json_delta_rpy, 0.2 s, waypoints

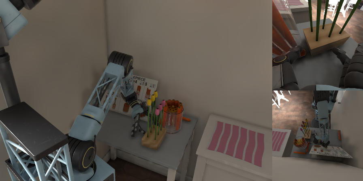R 672 82 781, -12 -86 -50, -99 14 0, 99, tips 0 -63 176, 30 124 157, 0 60 179, -30 125 157. Base. Camera -316 -678 1806, 64 57 -51, 68 -74 2

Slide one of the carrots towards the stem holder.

{"arm": {"position": {"x": -0.2, "y": -1.2, "z": -3.2}, "grip": 0.66, "thumb": {"thumb_x": 0.0, "thumb_y": -0.3, "thumb_z": 0.0}, "index": {"index_x": 0.0, "index_y": -0.2, "index_z": 0.3}, "middle": {"middle_x": 0.0, "middle_y": 0.4, "middle_z": 0.0}, "ring": {"ring_x": 0.0, "ring_y": 0.1, "ring_z": -0.1}}}
